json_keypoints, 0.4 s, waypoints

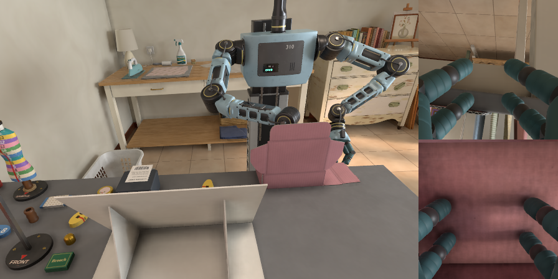R 494 -60 777, 0 0 -100, -2 100 0, 64, tips 18 -41 131, 19 39 131, -19 39 131, -19 -41 131. L 381 206 739, 72 -15 -68, 10 99 -12, 27, tips 18 22 131, 19 -21 131, -19 -22 131, -19 21 131. Base. Camera 1236 -294 1332, -88 -3 -47, -1 100 -6
{"right": {"points": [493.1, -60.3, 897.0, 494.4, -101.9, 776.9, 492.8, -18.3, 777.0], "thumb": [18.3, -40.5, 130.9], "index": [18.6, 39.3, 131.0], "middle": [-18.6, 38.8, 131.1], "ring": [-18.6, -40.6, 131.0]}, "left": {"points": [295.1, 224.1, 820.5, 383.2, 228.8, 735.9, 378.6, 182.5, 741.5], "thumb": [18.5, 21.6, 131.0], "index": [18.6, -21.5, 131.1], "middle": [-18.6, -21.8, 131.3], "ring": [-18.6, 21.3, 131.4]}, "base": [0.0, 0.0, 0.000]}

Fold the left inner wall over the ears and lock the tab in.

{"right": {"points": [493.8, -61.7, 886.0, 494.9, -102.8, 765.9, 493.4, -19.4, 766.2], "thumb": [18.3, -39.3, 131.1], "index": [18.6, 39.5, 131.1], "middle": [-18.6, 39.8, 131.3], "ring": [-18.6, -40.2, 131.3]}, "left": {"points": [292.8, 223.4, 794.8, 385.7, 227.7, 715.4, 380.3, 181.3, 720.5], "thumb": [18.4, 21.5, 131.5], "index": [18.6, -21.9, 131.4], "middle": [-18.6, -21.8, 131.4], "ring": [-18.6, 21.2, 131.4]}, "base": [0.0, -0.1, 0.000]}
